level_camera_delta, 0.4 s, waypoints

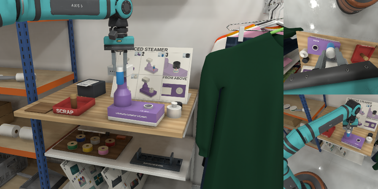R -87 203 978, -1 100 0, -100 -1 -7, 28. Camera 443, 0 30 95, 100 1 0

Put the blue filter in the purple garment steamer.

R613585543500501499491
